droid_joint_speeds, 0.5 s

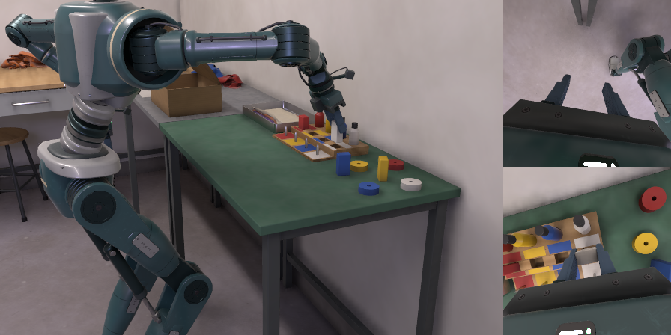R joints 95 41 -110 87 -109 60 65, 602 -243 866, 42 -7 -91, -18 -98 -1, 34. L joints 87 116 -147 132 40 -44 18, 128 396 702, 8 -3 -100, -31 -95 1, 60. Torso joints 353. Base. Camera -447 -1420 1305, 51 79 -34, 84 -54 -1

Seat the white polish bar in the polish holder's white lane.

[-0.04, -0.02, -0.01, -0.02, -0.03, -0.03, 0.02, 0.74, 0.00, 0.00, 0.00, 0.00, 0.00, 0.00, 0.00, 0.45, 0.000, 0.000, 0.000, 0.000]
